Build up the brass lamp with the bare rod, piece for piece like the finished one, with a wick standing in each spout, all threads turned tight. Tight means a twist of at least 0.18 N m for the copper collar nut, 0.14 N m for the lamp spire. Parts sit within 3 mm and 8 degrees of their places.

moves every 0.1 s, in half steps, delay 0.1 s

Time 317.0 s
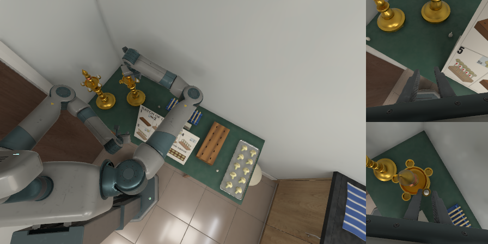C570 R447733403490597524592500539026e524679342 L425779327493587549599500514039e368697345

R485422476500496500500 L500350512
R465424474500496500500 L500346512e493392519
R443440472500494500500 L500344512e499364514
R426462471e470484521 L501344513e499346510
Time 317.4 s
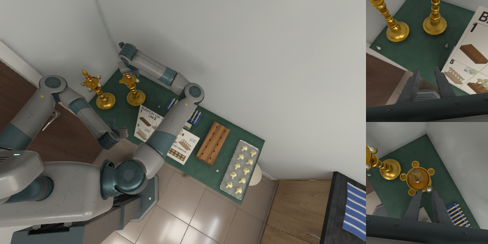C570 R445721400489596524591500540026e524674342 L425757329494587549599500514039e367682349

R416482470499494498500e443498533 L501344513e498322501
R411494470e438502533 L503344512e489332493
R403502468499494498500 L502344511e482328483
R395506463500494500500 L502344511e474334474
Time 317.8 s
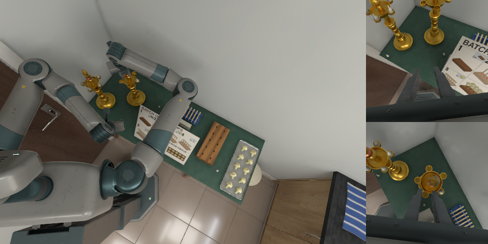C570 R432718396489597523590500543026e516672347 L426733331493587550599500514039e367657349

R382510460500492500500 L500344512e467350469
R372512456500490500500 L502344511e460366466
R362514456500490500500 L500344512e456362455
R358516453500490500500 L500344512e455370450
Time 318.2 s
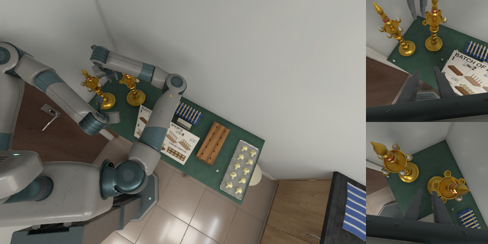C570 R414720390488597523588500547026e504673352 L426709333493587549599500514039e363632345

R356516453501490502500 L502344511
R355518451501488502500 L502344511
R356516453501488502500 L502348511
R356520453500488500500 L502358511e464408445
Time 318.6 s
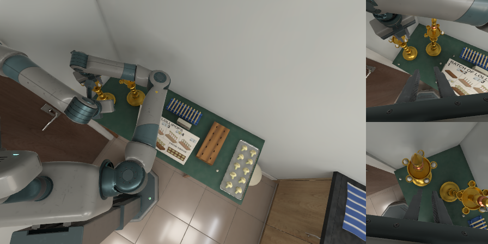C570 R392723383487597522586500552026e486674357 L427685336493587549599500514039e357613338

R360528452500490500500 L501386509e472418447
R367540455501490502500 L500416504
R381560458501490502500 L500450500
R396580465501490502500
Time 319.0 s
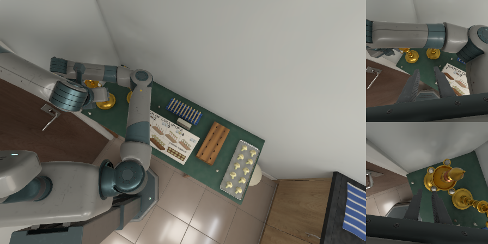C570 R371728376486597521583500556026e466676358 L427668337493587549599500514039e352600330

R415602472501490502500
R431618476501490502500
R451632481501490502500e460574480
R464638484501490502500e473576479
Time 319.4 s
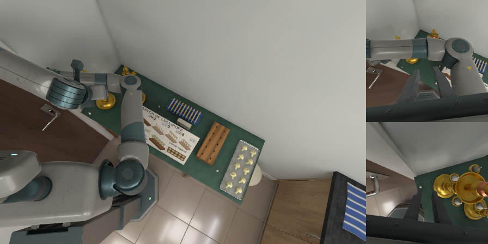C570 R357744372485597520580500561026e453685356 L427666338493587549599500514039e352598328

R477640489501490502500e484576477
R482638490501490502500
R486632492501490502500
R489626493500492500500
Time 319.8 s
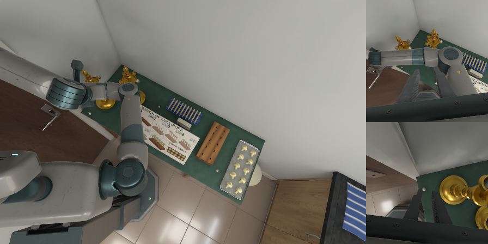C570 R353766371484597519576500565026e449696353 L427665337493587549599500514039e352598328

R491618494500494500500
R492608495502494499500
R495588496e489544479
R498566497e492532484
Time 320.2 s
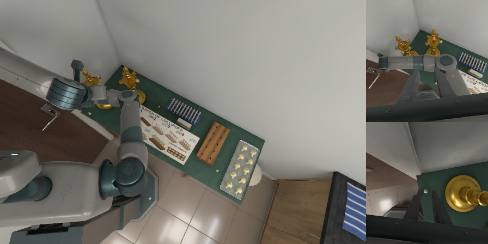C570 R351785370483597519574500568026e447707348 L427666338493587549599500514039e352598328

R501538497e499518491
R501518497501500502500e500510496
hold
hold
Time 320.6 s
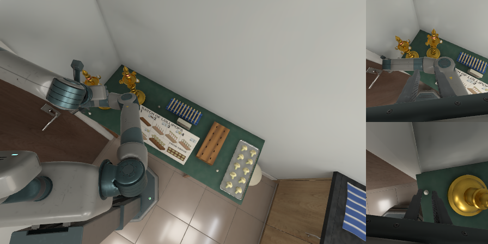C570 R351791370483597519573500568026e446711346 L427666337493587549599500514039e352599328

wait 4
L502498496
hold
hold
R501508497
R501520497
